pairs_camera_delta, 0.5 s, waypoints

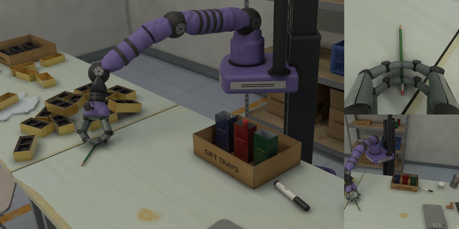R -268 105 1557, -4 99 -11, -98 -2 21, 0, tips 18 -7 131, 18 6 132, -18 10 130, -18 -9 130. Camera 763, -8 -90 -44

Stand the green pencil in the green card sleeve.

position x=+12 y=-3 z=+8 rotation rx=-0.3 ry=-4.1 rz=-1.9 grip=+1 thumb thumb_x=+0 thumb_y=-1 thumb_z=-2 index index_x=+0 index_y=-3 index_z=-2 middle middle_x=+0 middle_y=-5 middle_z=-1 ring ring_x=+0 ring_y=+4 ring_z=-1
